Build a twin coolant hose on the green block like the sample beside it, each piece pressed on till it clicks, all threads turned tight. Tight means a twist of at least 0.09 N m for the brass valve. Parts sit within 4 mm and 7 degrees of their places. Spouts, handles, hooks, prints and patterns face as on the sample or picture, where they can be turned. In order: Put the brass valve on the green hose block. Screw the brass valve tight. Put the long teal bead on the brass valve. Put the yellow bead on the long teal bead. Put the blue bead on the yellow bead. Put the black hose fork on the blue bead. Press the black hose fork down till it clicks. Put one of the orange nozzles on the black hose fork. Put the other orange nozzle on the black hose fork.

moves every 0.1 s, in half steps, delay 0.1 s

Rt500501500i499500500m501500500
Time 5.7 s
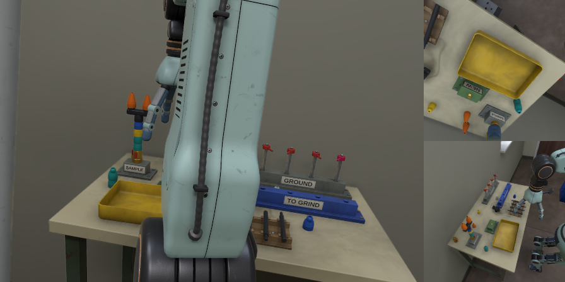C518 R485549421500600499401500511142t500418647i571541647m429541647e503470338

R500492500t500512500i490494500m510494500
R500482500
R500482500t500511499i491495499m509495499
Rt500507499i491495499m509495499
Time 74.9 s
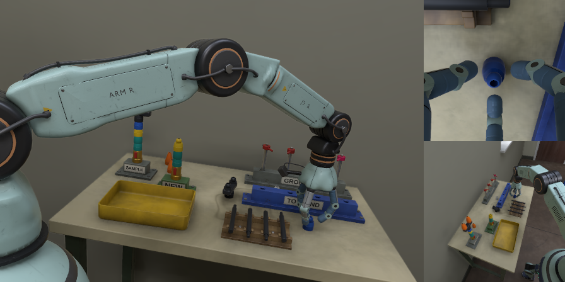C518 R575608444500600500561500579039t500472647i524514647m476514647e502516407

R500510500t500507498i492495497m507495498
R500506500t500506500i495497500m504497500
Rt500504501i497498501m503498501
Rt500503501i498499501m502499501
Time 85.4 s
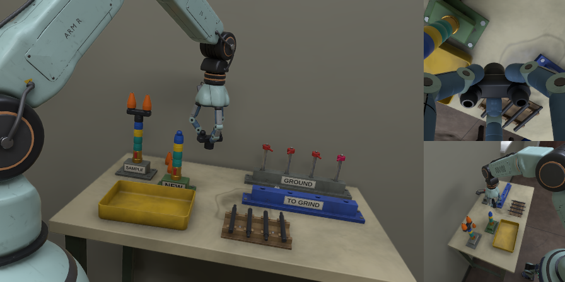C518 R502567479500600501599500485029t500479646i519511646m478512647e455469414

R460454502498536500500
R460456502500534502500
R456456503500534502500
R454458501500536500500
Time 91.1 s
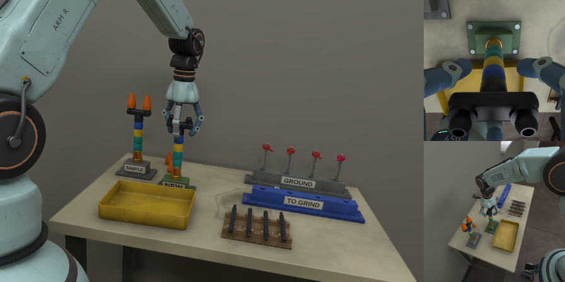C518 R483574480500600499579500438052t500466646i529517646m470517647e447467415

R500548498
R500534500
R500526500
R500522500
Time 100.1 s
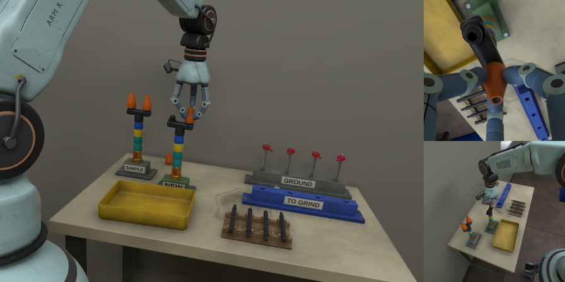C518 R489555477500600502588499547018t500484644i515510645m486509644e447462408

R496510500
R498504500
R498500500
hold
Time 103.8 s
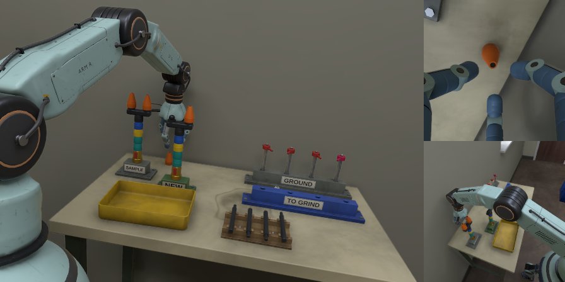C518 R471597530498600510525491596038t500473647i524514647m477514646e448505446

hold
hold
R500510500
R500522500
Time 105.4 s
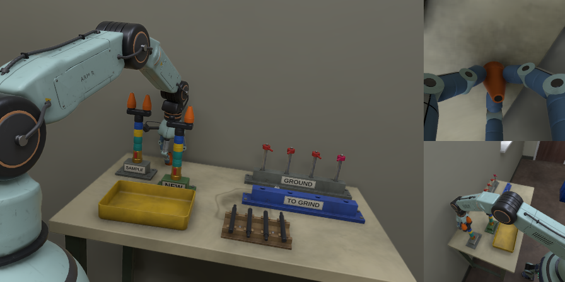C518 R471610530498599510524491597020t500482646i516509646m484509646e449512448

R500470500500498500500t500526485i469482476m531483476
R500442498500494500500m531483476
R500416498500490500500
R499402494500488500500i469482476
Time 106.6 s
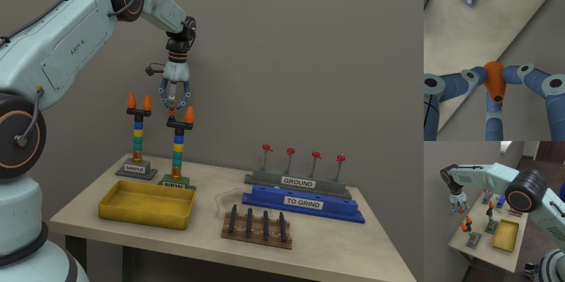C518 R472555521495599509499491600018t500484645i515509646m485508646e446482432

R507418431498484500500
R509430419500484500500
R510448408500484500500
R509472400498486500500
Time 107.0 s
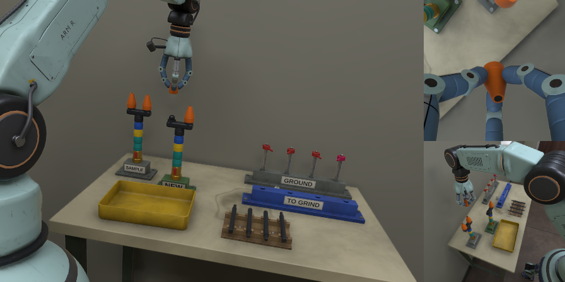C518 R474538505494599509487490599018t500484645i515509646m485508646e444467417

R509496398498486500500
R510522408498486500500
R510540421498486500500t500524486m532483476
R505542451498490500500
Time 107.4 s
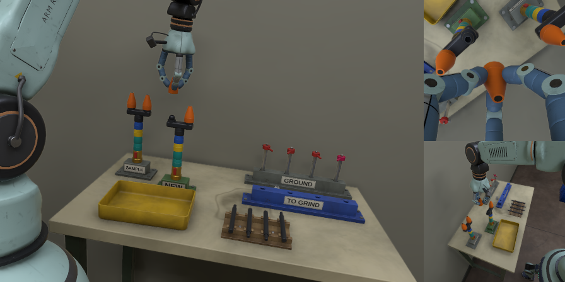C518 R476539484493599508476490597018t500484645i515509646m485508646e441458402

R502532478498494500500
R499520494
hold
R500500500
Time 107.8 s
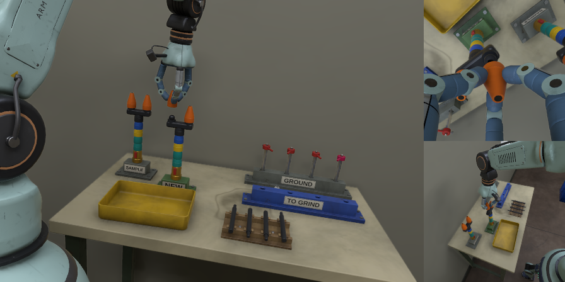C518 R476545479492599508473491596018t500484645i515509646m486508646e441457402

hold
R500502500t500526484i466481472m534482472
R502510500t500528482i464480469m536481469
R502520500t500529481i463479468m537481468
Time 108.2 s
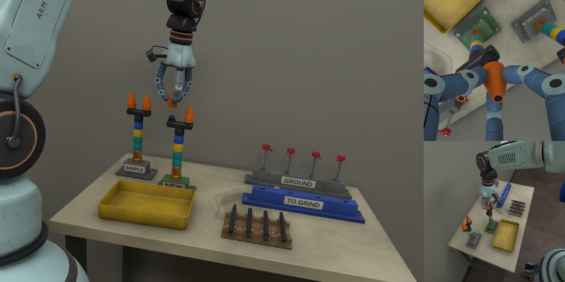C518 R476545479493599507473491596017t500484645i515509646m486508646e441458402

R502524502
R502524502
R502524500
R500522500
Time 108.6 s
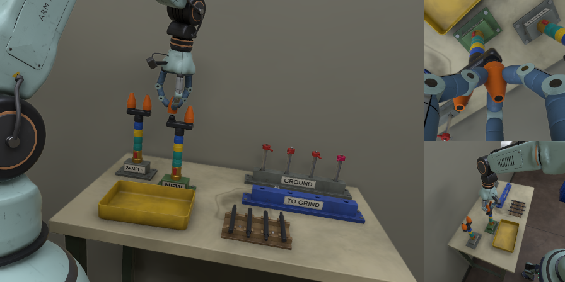C518 R477551479492599507473491596017t500484645i515509646m486509646e442459403

R500518500
R500516500
R500520500
R502522500
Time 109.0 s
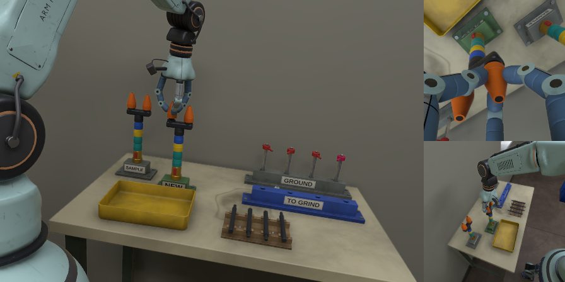C518 R477553479492599508473490596017t500485645i515509645m486509645e442459404

R502524500i464479469m535478469
R502526500
R502528502
hold
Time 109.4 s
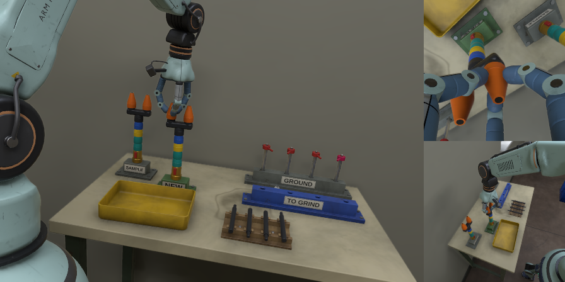C518 R477554479492599508473490596017t500485645i515509645m486509645e442459404

R502514500
R502506500
R502500502
R502496500
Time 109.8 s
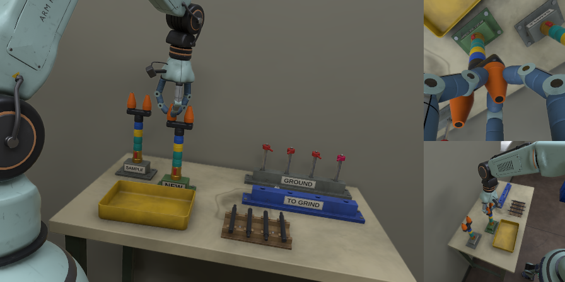C518 R477554479493599508473491596017t500485645i515509645m486509645e442459404

R500496500
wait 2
R500500500t500523486i471483479m529484478
R500502500t500508497i489494495m511494495
R500500500t500499500i501500500m499500500
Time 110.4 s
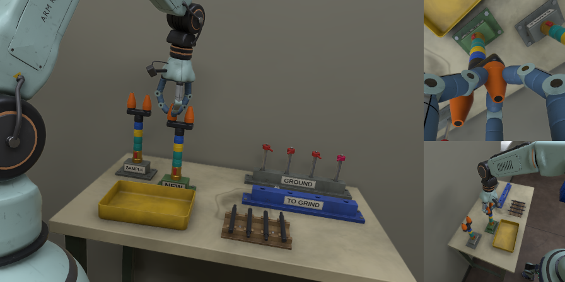C518 R477554479493599507473491596018t500484645i516509646m486509646e442459404

R500498500
R500490500t500498499i502501499m498501499
R500476500t500496500i503502500m496502500
R500456496t500482500i515509500m484509500
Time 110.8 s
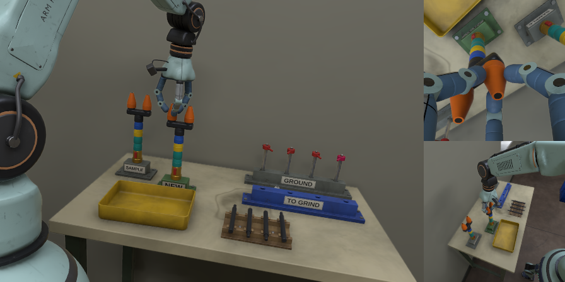C518 R477551479493599507473491596024t500481645i518510645m483510645e442458403

R499440490t500477501i519511501m480512501
R495434470t500481501
R492438449
R491456437
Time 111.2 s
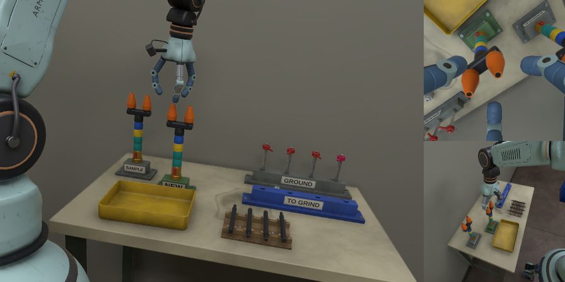C518 R476538473493599508473491596066t500458647i535520646m464521646e438454395

R491472437
R493486451t500499500
R495494470
R499498488
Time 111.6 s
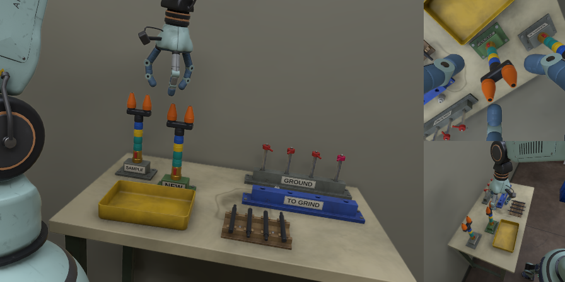C518 R474534462493599508473490596069t500457647i537521646m463521646e433451386

hold
R500502500
hold
hold
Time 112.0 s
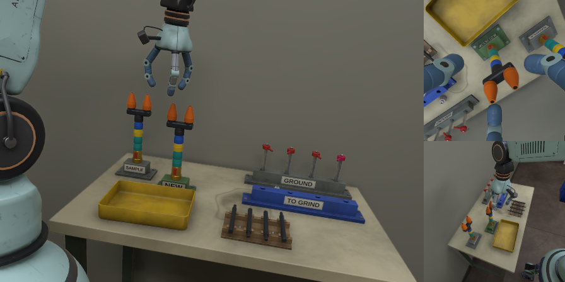C518 R474534462492599507473491596069t500457647i537521646m463521646e433451386

hold
hold
hold
hold
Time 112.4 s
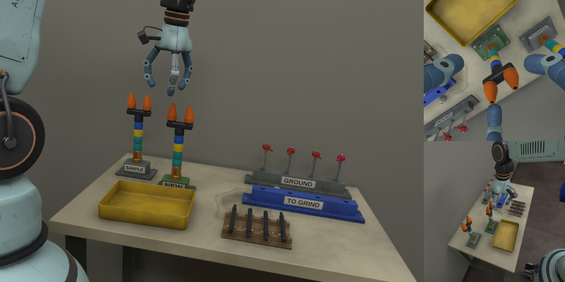C518 R474534462492599507473491596069t500457647i537521646m463521646e433451386

hold
hold
hold
hold
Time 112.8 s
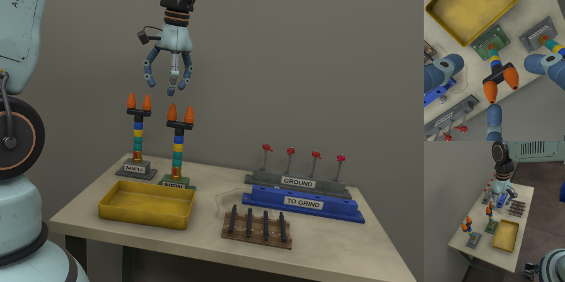C518 R474534462492599507473491596069t500457647i537521646m463521646e433451386

done
